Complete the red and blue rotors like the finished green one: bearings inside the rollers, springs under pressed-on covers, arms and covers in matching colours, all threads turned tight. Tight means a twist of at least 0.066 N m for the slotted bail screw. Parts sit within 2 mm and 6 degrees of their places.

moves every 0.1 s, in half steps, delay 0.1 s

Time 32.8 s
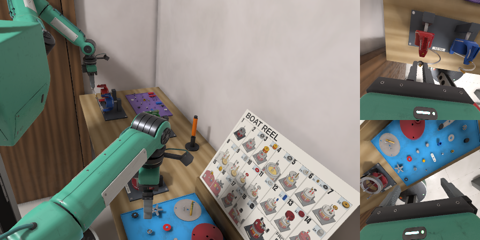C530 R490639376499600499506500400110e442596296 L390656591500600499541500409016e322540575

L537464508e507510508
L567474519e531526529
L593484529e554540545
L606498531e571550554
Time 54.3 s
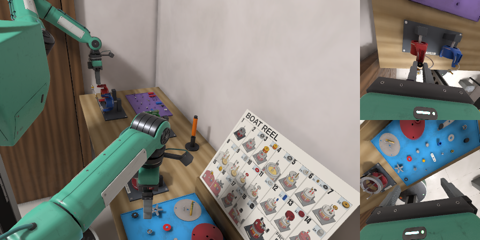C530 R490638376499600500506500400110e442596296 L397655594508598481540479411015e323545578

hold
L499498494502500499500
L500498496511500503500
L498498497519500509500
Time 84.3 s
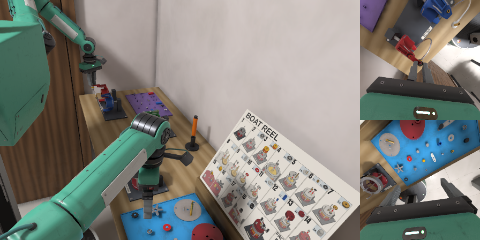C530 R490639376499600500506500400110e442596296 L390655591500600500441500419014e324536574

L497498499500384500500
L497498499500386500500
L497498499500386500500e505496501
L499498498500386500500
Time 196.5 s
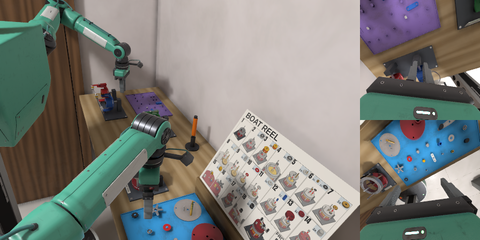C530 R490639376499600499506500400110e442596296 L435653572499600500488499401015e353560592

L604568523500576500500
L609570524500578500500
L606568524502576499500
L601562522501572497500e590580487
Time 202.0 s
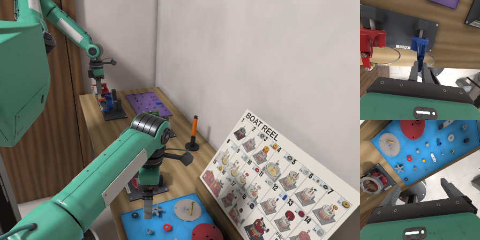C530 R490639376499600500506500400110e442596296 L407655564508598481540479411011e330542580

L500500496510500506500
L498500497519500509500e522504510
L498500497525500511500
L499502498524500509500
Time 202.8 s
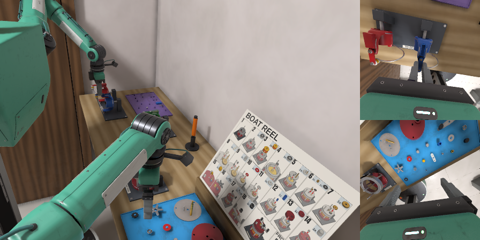C530 R490639376499600500506500400110e442596296 L407656564499600500541501409011e336543583

L500498500500500500510
L499498498500500500508
hold
L497498499
hold
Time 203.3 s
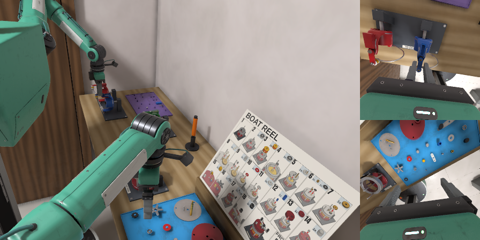C530 R490639376499600500506500400110e442596296 L407656564499600500541500409019e336543583

hold
hold
L502482499
L508466502500500500496
L538464513
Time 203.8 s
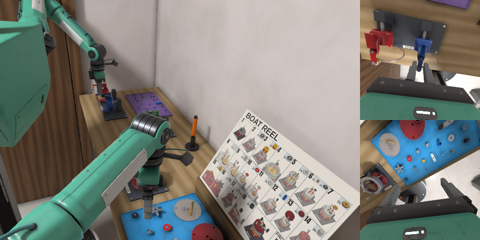C530 R490639376499600499506500400110e442596296 L407653564499600500541500409017e336543583

L571476526
L602494536
L617510543
L616538544
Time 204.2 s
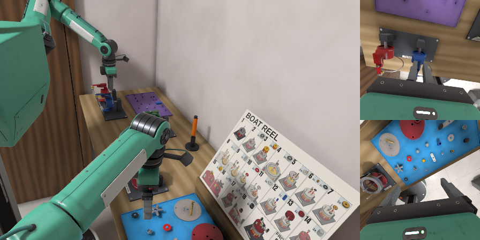C530 R490639376499600500506500400110e442596296 L423650570499600500541500409015e342548587

L607562540
L603574537
L603576537
L600574537
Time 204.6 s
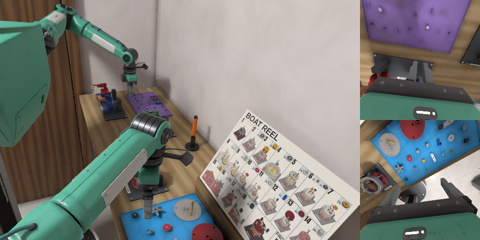C530 R490638376499600499506500400110e442596296 L447663579499600500541500409015e361568594

L595572535
L576558527
L551538519
L525518511
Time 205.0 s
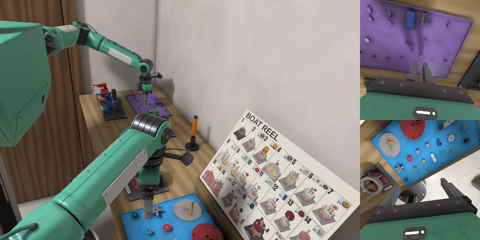C530 R490639376499600499506499400110e442596296 L465677585499600499541500409015e378586594

hold
hold
hold
L499508498e509498499
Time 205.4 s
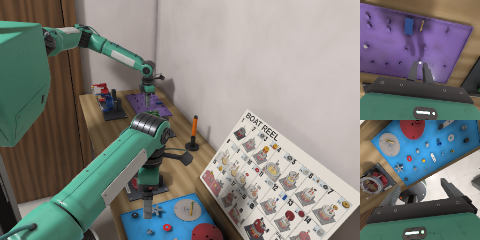C530 R490638376499600500506500400110e442596296 L467678586499600500541501409015e381589593

L499516498e506502499
L499516498
L496514498
L497506499
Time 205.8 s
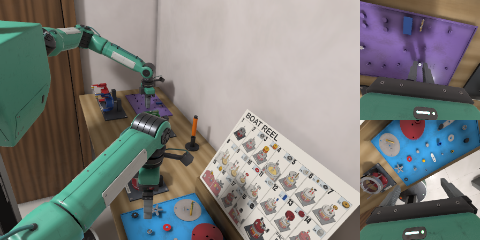C530 R490639376499600500506500400110e442596296 L467681586499600500541501409015e382589593

hold
hold
L499496498500500500485
hold
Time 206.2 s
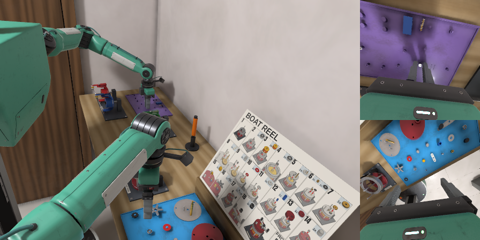C530 R490639376499600500506500400110e442596296 L467682586499600500541501409014e382590593

hold
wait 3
L499484498
L496468498
L494460497499498498500
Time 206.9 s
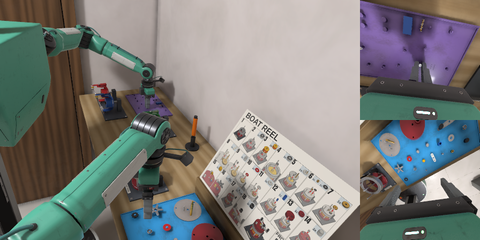C530 R490639376499600499506500400110e442596296 L467681586499600500541501409008e382589593

L484458493499496498500
L463456484500486500500
L440448477500478500500
L417440469500470500500
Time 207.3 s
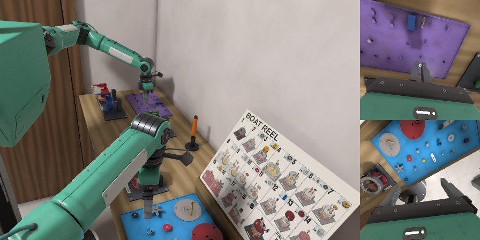C530 R490639376499600499506500400110e442596296 L463673585500600500545500411008e377584594

L403430464500464500500
L398428460500462500500
L398428460498462501500e416420484
L403432461498464501500
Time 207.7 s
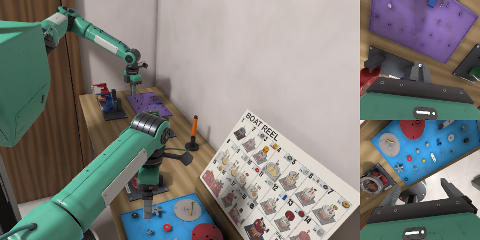C530 R490638376499600499506500400110e442596296 L445660578500600501565501424008e361567594

L410442465498468501500
L400460463500466500500
L391482460500464500500
L388500459498466501500e434440458
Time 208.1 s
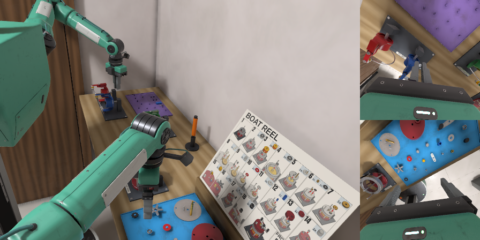C530 R490639376499600500506500400110e442596296 L425648571500600501582500442008e344551588

L395512459498468501500e443452462
L426520472498476501500
L453522483500486500500
L480516493500494500500
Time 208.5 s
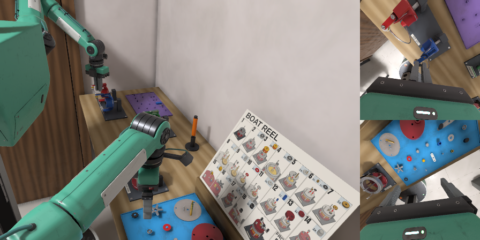C530 R490638375499600500506500400110e442596296 L405650563500600500592500462008e332540580

hold
hold
hold
hold
L497502499
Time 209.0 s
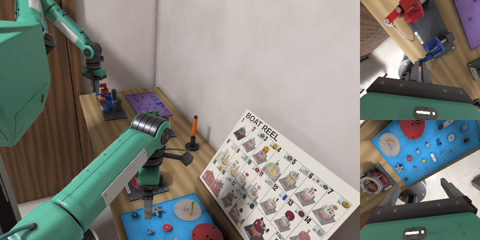C530 R490639376499600500506500400110e442596296 L403652562500600500593500464008e331540580

L498504501
L500504500
L499504498
L497506499
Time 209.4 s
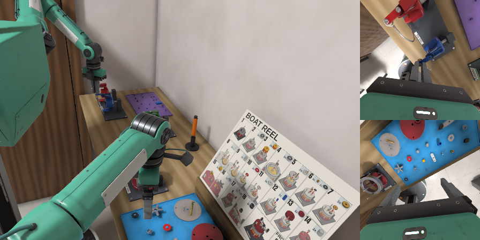C530 R490639376499600500506500400110e442596296 L403653562500600500593500464008e332540580

L497506499
hold
hold
L497500499501514502500
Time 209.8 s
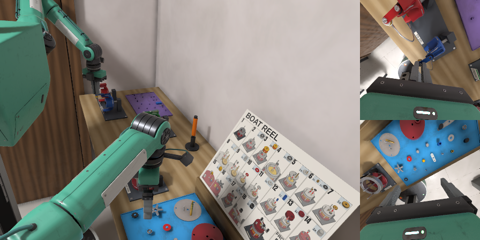C530 R490639376499600500506500400110e442596296 L403654562500600500593500464008e333541581

L497500499501534502500
L497500499500566500500
L497500499500592500500e507494500
L497500499500606500500
